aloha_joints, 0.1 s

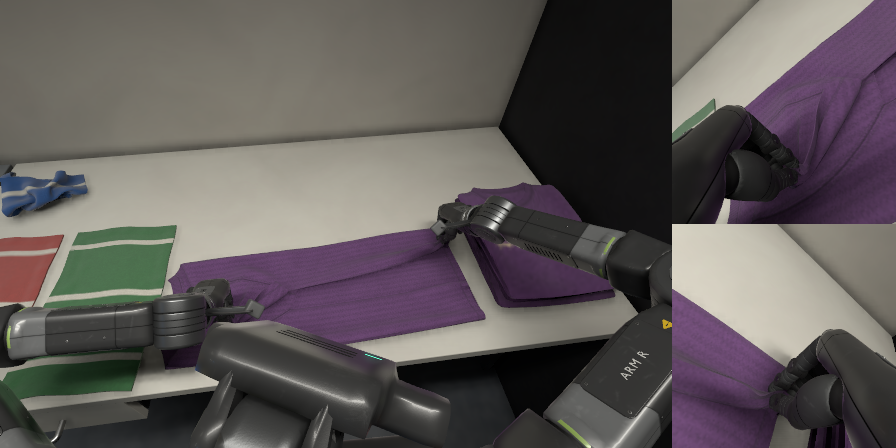R joints -43 126 33 97 78 -28 45, 601 -342 835, 7 1 -100, 99 10 7, 0, tips 15 40 124, 22 51 126, 2 47 125, -12 47 122, -28 49 109. L joints 106 53 -96 140 55 -87 92, 416 159 851, 0 0 -100, -100 -5 0, 0, tips 14 -41 125, 22 -52 126, 3 -51 125, -13 -47 122, -27 -49 109. Torso joints 172. Base. Camera 50 -35 1525, 66 -5 -75, -8 -100 0
[1.858, 0.917, -1.668, 2.447, 0.955, -1.525, 1.610, 0.00, 0.014, -0.041, 0.125, 0.022, -0.052, 0.126, 0.003, -0.051, 0.125, -0.013, -0.047, 0.122, -0.027, -0.049, 0.109, -0.743, 2.200, 0.580, 1.698, 1.365, -0.497, 0.788, 0.00, 0.015, 0.040, 0.124, 0.022, 0.051, 0.126, 0.002, 0.047, 0.125, -0.012, 0.047, 0.122, -0.028, 0.049, 0.109, 0.172, 0.000, 0.000, 0.000]

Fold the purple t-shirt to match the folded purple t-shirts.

[1.853, 0.912, -1.671, 2.446, 0.948, -1.526, 1.614, 0.00, 0.019, -0.077, 0.106, 0.019, -0.029, 0.115, 0.005, -0.040, 0.120, -0.013, -0.047, 0.122, -0.027, -0.049, 0.109, -0.743, 2.200, 0.581, 1.698, 1.365, -0.497, 0.788, 0.00, 0.020, 0.075, 0.106, 0.018, 0.028, 0.115, 0.005, 0.038, 0.120, -0.012, 0.047, 0.122, -0.028, 0.049, 0.109, 0.172, 0.000, 0.000, 0.000]
